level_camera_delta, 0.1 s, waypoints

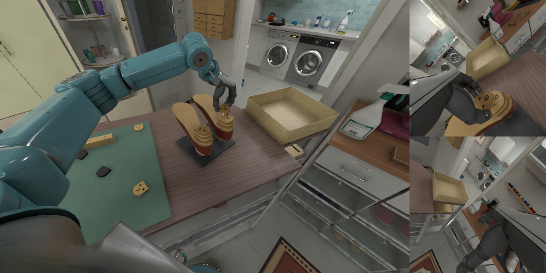R 500 107 71, 0 100 0, 45 0 89, 96, tips 15 -12 123, 21 106 124, 4 106 125. L 68 306 475, -1 100 1, -76 0 -64, 41, tips 17 -18 124, 24 -74 125, 6 -74 125. Base. Head 27 45. Camera 510, 0 70 71, 100 0 0

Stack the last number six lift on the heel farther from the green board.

R501500500 L509507498500498499486t501489498i499505499m501505499 B500500500 E499500
